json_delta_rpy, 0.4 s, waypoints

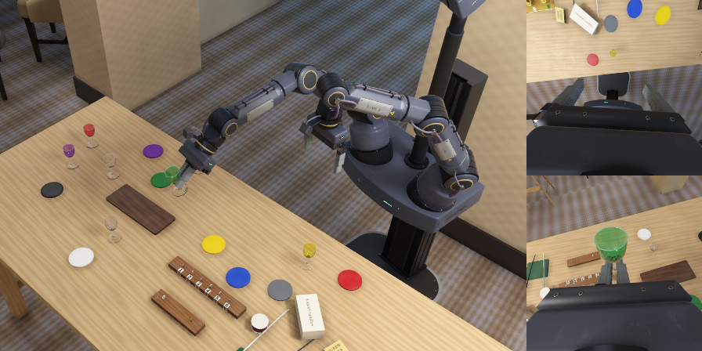R 813 -253 1126, 74 0 -67, 0 -100 0, 7. L 514 28 1276, 0 0 -100, 0 -100 0, 110. Base. Camera 1418 830 2346, -47 -54 -69, -78 62 4

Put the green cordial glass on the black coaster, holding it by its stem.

{"right": {"position": {"x": -1.0, "y": 0.6, "z": 1.7}, "rotation": {"roll": 0.0, "pitch": -0.1, "yaw": 0.0}, "grip": 0.06}, "left": {"position": {"x": -1.2, "y": 0.8, "z": 0.7}, "rotation": {"roll": -0.1, "pitch": -0.1, "yaw": 0.0}}, "base": {"forward": 75.4, "left": -104.5, "turn_left": 6.4}}
